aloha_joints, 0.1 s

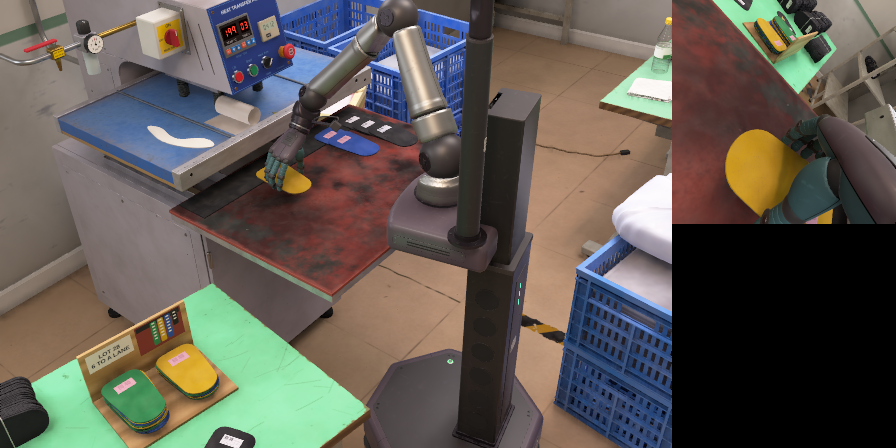R joints 35 37 26 103 34 45 -123, 510 6 204, 13 0 -99, 15 99 2, 88, tips 15 -8 124, 21 95 126, 4 95 126, -13 91 122, -28 92 108. Torso joints 722. Base. Camera -477 1481 1296, 41 -71 -58, -88 -47 -5
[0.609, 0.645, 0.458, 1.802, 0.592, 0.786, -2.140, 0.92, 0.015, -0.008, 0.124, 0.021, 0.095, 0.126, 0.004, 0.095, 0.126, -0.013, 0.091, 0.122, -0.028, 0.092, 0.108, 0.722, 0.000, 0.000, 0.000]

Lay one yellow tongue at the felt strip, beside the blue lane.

[0.692, 0.702, 0.391, 1.676, 0.542, 0.929, -2.226, 0.76, 0.015, -0.004, 0.125, 0.021, 0.093, 0.126, 0.004, 0.094, 0.126, -0.013, 0.091, 0.122, -0.028, 0.091, 0.108, 0.722, 0.000, 0.000, 0.000]
